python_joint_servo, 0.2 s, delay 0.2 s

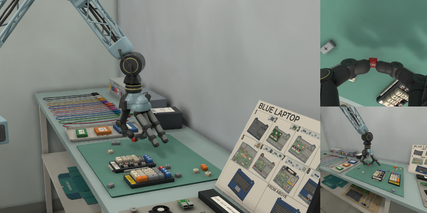R joints -2 33 -28 116 24 37 27, 606 -208 55, 0 -1 -100, 36 -93 1, 9, tips 0 -18 158, 30 114 166, 0 14 160, -30 116 164. Torso joints 437. Camera -205 -1581 561, 54 81 -24, 83 -56 -1
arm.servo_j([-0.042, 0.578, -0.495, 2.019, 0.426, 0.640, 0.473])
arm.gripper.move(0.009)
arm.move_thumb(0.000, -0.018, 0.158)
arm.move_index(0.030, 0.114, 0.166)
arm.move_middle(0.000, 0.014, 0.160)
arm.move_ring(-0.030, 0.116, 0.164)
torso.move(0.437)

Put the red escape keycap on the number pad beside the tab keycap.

arm.servo_j([0.024, 0.638, -0.632, 1.973, 0.518, 0.684, 0.725])
arm.gripper.move(0.000)
arm.move_thumb(0.000, -0.016, 0.157)
arm.move_index(0.030, 0.117, 0.164)
arm.move_middle(0.000, 0.011, 0.159)
arm.move_ring(-0.030, 0.113, 0.166)
